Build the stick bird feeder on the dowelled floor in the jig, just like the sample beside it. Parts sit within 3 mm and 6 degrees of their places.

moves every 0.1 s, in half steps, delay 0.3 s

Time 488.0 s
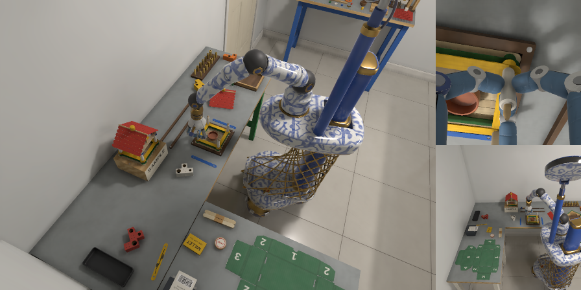C553 R478785480501600499430501571009t500487633i511506633m490505633e538667479

R502452500t500494500i505503500m494504500
R504442504500498500500t500490500i509506500m490506500
R510444508500490498500t500492501m491506500
R524458516498474498500t500495500
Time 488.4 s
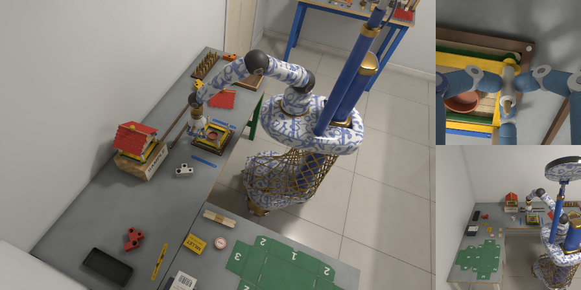C553 R478781480501600499430501571015t500484632i513507632m488506632e540664479

R540474527496458500500m497502500
R557486539494444500500
R569492547494434500500
R575496551494430502500
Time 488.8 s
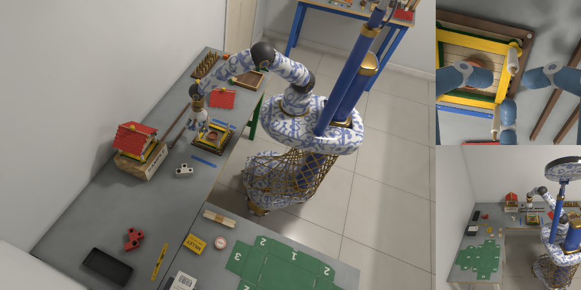C553 R481772482501600498424502565034t500475633i521512632m479512632e544658481

R575496551492428502500
R575498551492428502500
R575498551492428502500
R577496551494428502500
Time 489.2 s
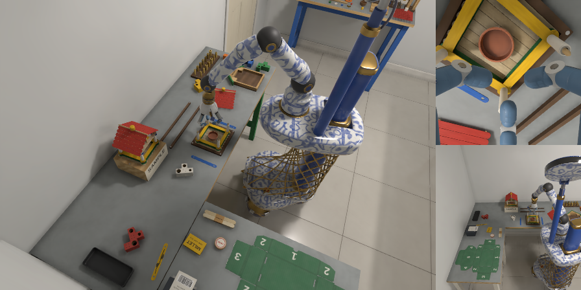C553 R497770492502600494402503518036t500474632i522513632m478513632e552646496

R575498551494428504500
R573510549492430506500
R567524547490430506500
R549546535492432506500
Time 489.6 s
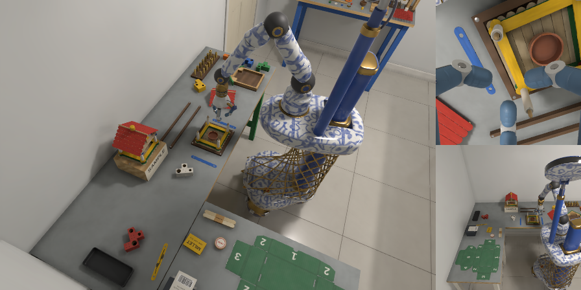C553 R511769501503599490404500471036t500474632i522513632m478513632e558641505

R528564520492436506500
R512562508494446506500
R504548502496460504500
R500526500498480502500
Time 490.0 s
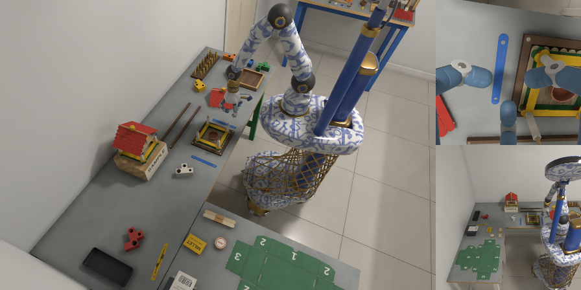C553 R525776511504599485435492424036t500474632i522513632m478513632e558643520

hold
hold
R500498500500500500500
R500500500m506497502
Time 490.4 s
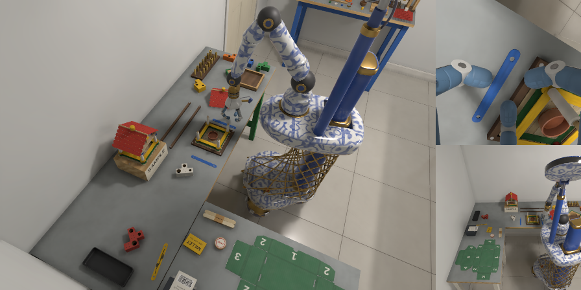C553 R526785511506598484456488411036t500474632i522513632m478513632e553647524

Rm492504504
Rm489506504
Rm488507504
Rm492505503
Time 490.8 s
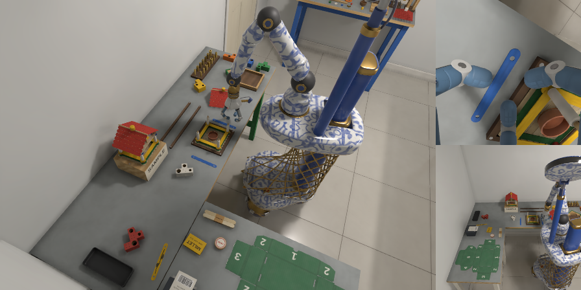C553 R526785511506598484456488411034t500474632i522513632m479512634e553647524

Rm494503503
Rm495503503
Ri500500501m496502503
Rm496503502
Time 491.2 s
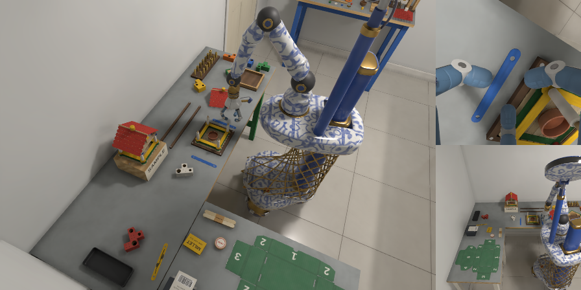C553 R526785511506598484456488411044t500474632i522513632m467519639e553647524

Rm496503502
Rm496503502
Rm496502502
Rm496502502
R500502500m496502502
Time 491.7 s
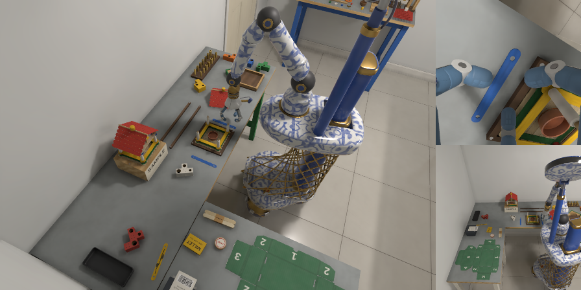C553 R526785511506598484456488411051t500474632i522513633m458525644e553647524

R500516500m496502502
R498530502m496502502
R498534502
R500530500
R500524500
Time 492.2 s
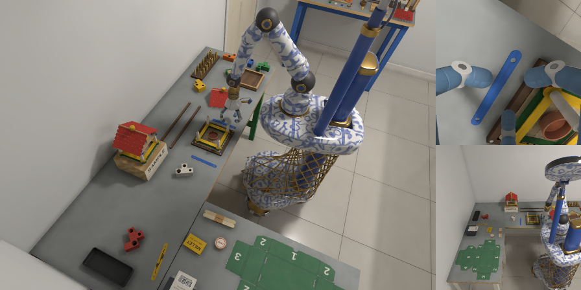C553 R526788511506598484456488411055t500474632i522513633m453527646e550650525

R500518500
R500514500
R500512500
R500508500
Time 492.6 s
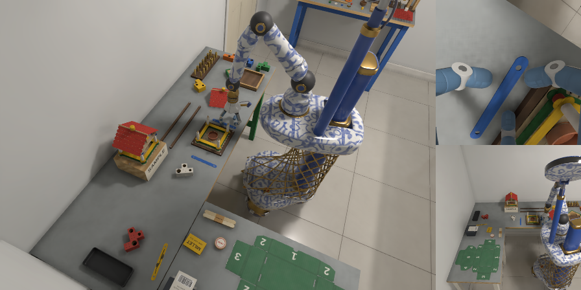C553 R526793512506598483456488411056t500474632i522513633m451528647e546653526

hold
hold
Rm498499501
R502502502
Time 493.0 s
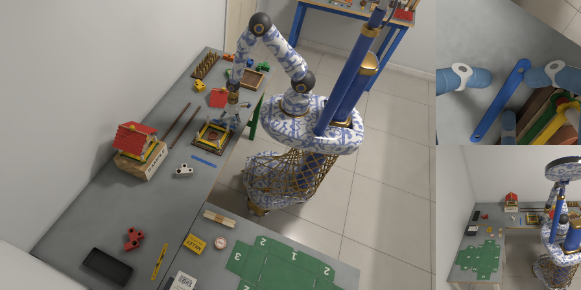C553 R526795512505599484456487411056t500474632i522513633m452528646e545655527

R508502514m497499501
R512502526500500498500
R516502532m497495500
R514500528m499493500
R508486516m502491500
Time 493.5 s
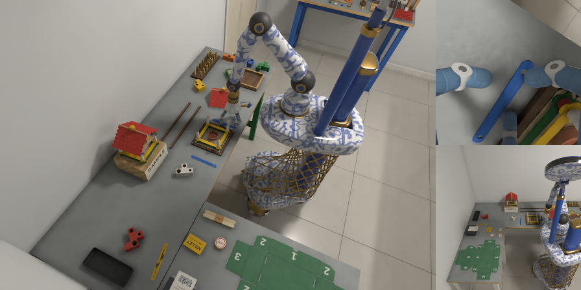C553 R527795513505599484456487411057t500474632i522513633m451531647e546655528

R502472506m505492499
R502466502m504500500e522472482
R502468502m501505500
R502480500
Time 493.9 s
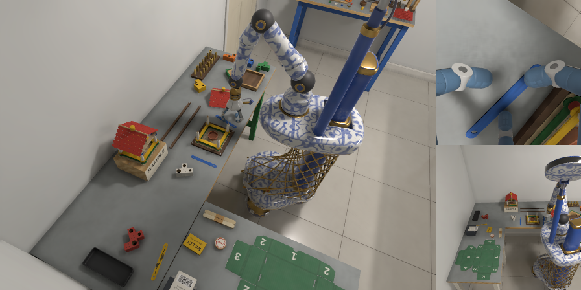C553 R529792518505598483456487411055t500474632i522513633m451522647e550652531

R500492500m499504500
hold
hold
R498492496504506500500t500493501m503499500
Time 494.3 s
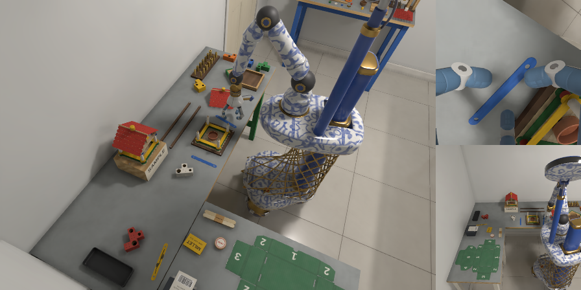C553 R529787518506598484456488411055t500474632i522513633m452527647e553649529

R496486490510512502500t500495500m508496500
R492486484512514502500m510494499
R490492480512514502500m510494496
R486498478512516504500m510494491
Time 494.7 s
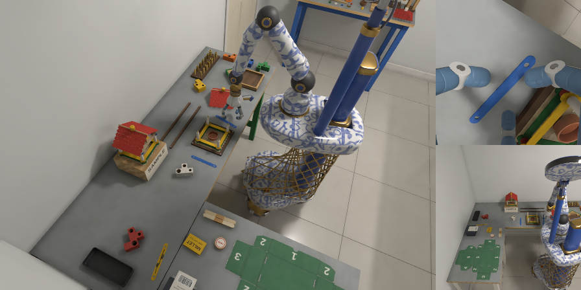C553 R529786518505599485453489412057t500471633i522513633m453527647e553648527

R488500476512516504500m511493487
R490502476512514502500t500497503m510494490
R490502480510512502500t500497504i499499499m500500501
R494502490506508502500t500503500i494497497m503498501
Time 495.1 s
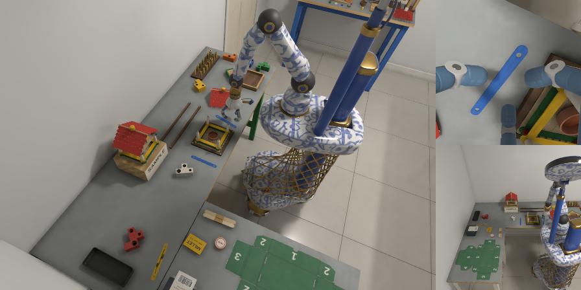C553 R526785514502600494444496417047t500469632i522513633m467519640e553646516

R498500498t500502498i501500500m501500498
Rt500505497m502499496
Rm501499498
Rt500504499m503498499
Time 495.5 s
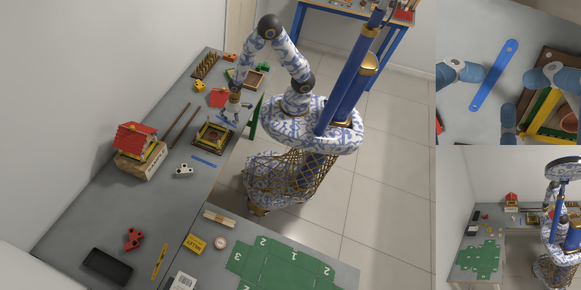C553 R525785511500600500438500422041t500469634i519511631m473516636e552646507

R498502502t500505498i495497497m506496497
R486514512t500508496i488494493m512493493
R472528520t500501500i499499500m501499500
R462540527t500497502i505503503m497502503
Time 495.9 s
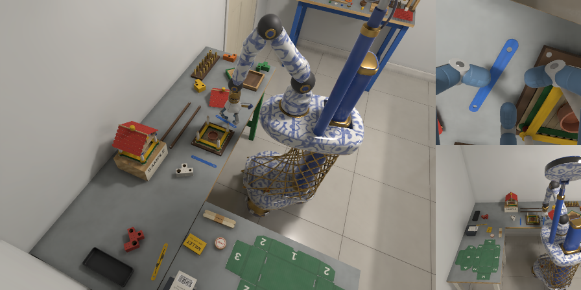C553 R524786511500600500438500422036t500474632i522512632m477513632e551646507

R464544529m495503504
R478540518t500498501
R490536508
R498526500
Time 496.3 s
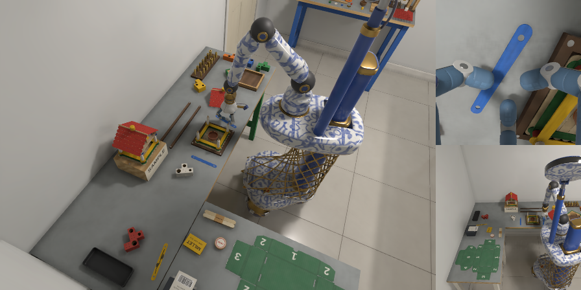C553 R519792515501600500438500421033t500475632i520511632m479512632e546651510

R500518500
hold
hold
Rt500505500i497499500m502499500
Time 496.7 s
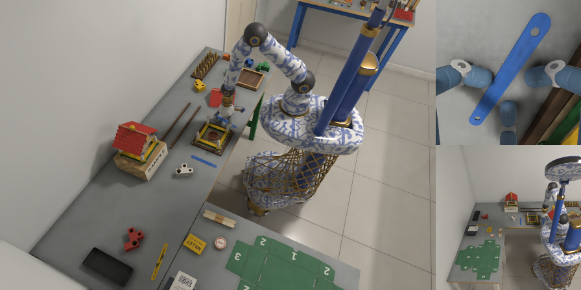C553 R516799517500600500438500421036t500474632i522513632m478513632e539658512

Rt500506500i496498500m504498500
hold
Rt500503501i496498501m504498501
Rt500502501i497498501m503498501
Rt500502501i496498501m504498501
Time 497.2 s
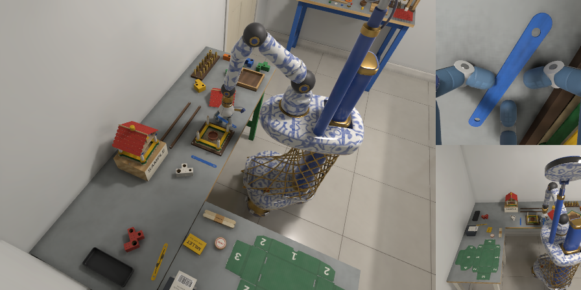C553 R516799517500600500438500421031t500478632i520512632m479512632e539658512

Rt500503500i496497500m504498500
Rt500499500i496497500m499500500
Ri496497500m498500500
Rt500500499i500499499m501498499
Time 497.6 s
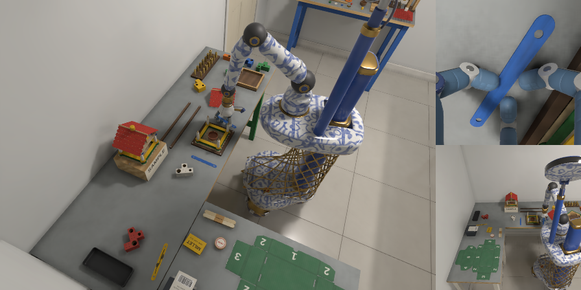C553 R516799517500600500438500422023t500481632i517510633m483510632e539658512

Rt500503499i498498498m504497498
hold
hold
R500494500m503498499
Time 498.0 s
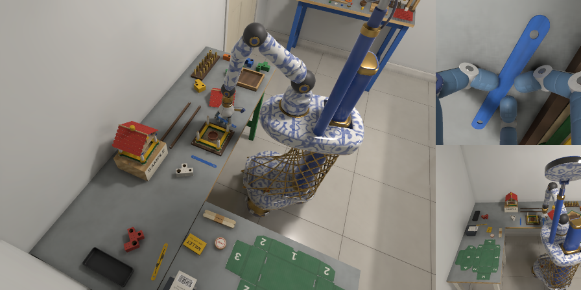C553 R516799517500600500438500421020t500480632i513508632m484509632e539658512

R500484500
R502462500500496500500
R502440498500492500500
R496416494500486500500
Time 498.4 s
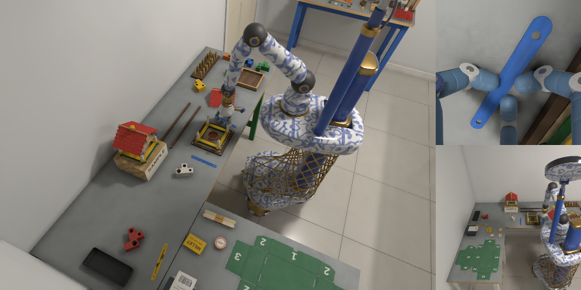C553 R516798517500600500438500421018t500481632i513508632m486508632e540657512

R490404484500482500500
R477412462500478500500
R465430442500480500500
R461454441500482498500
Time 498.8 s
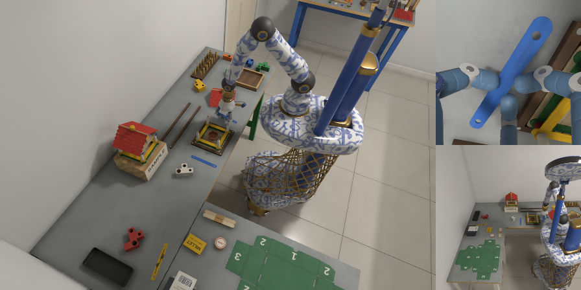C553 R516787516500600500443500418018t500481633i513508632m487508632e548649511

R469474452500488498500
R484490474500494500500
hold
hold
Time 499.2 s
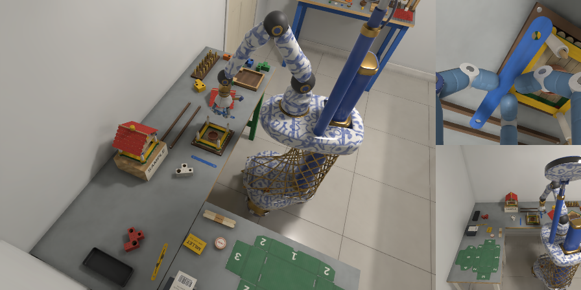C553 R509771505500600500456500410018t500481633i513508632m487508632e557642504

R500502498
R494506488
R488508480
R488510478e486510482
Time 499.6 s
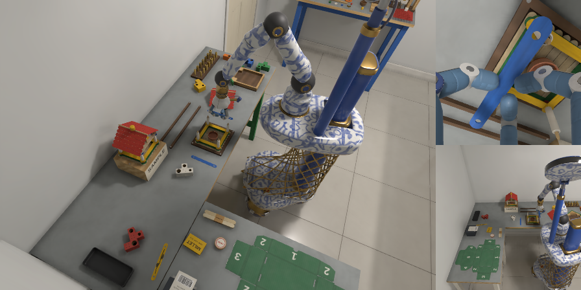C553 R508770503500600500457500410018t500481633i513508632m487508632e557642504

R490512484e488510484
R494512492500502500500
R498512498
R500510500
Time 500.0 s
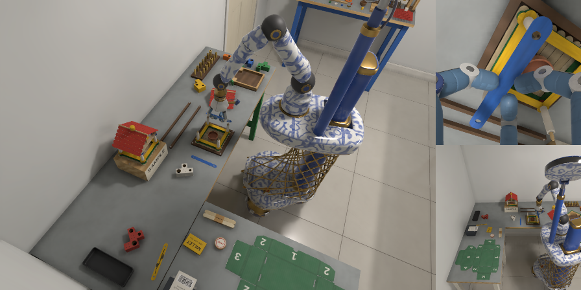C553 R505773499500600500457500410018t500481633i513508632m487508632e554644501

R502512500
R500516500
R500518500
hold
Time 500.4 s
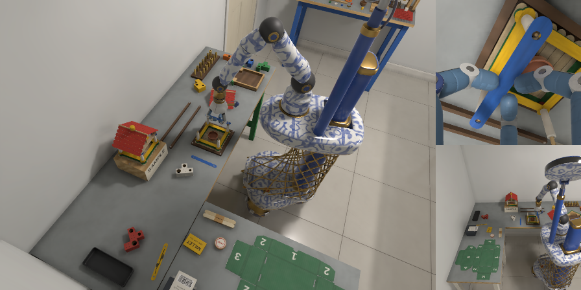C553 R505775499500600500456500410018t500481633i513508632m487508632e552646500

R500504500
hold
hold
R500500500i499498499
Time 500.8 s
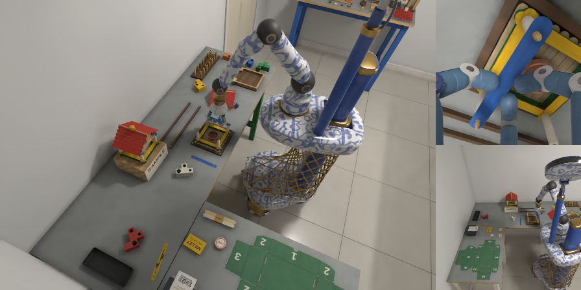C553 R505778499500600500456500410017t500481632i513508632m487508632e550647500

R502498500t500500499i501500499m499500499
Rt500496500i506503500m494502500
R500492500t500493501i509504501m491504501
R498472496t500494501i508504502m492504502
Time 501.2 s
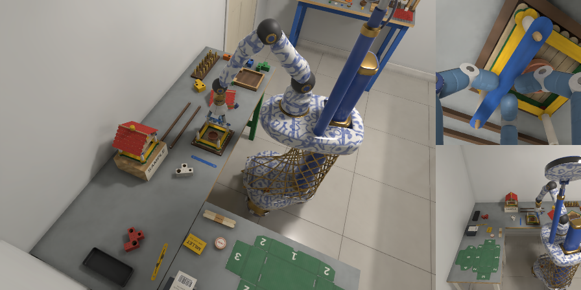C553 R505778499500600500456500410017t500481632i513508632m487508632e550647500

R498454488m495503501
R495448462
R491454432
R487474410
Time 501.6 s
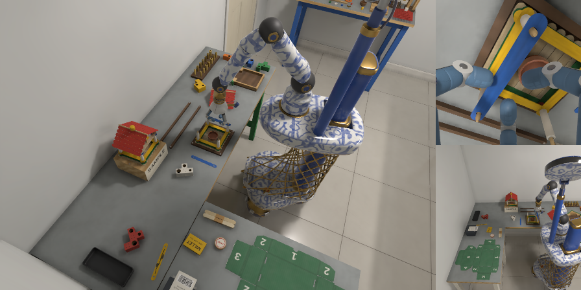C553 R505774498500600500456500410033t500475633i521512632m479512632e552646500

R487496402
R487506400
R485508398498500500500
R487506398
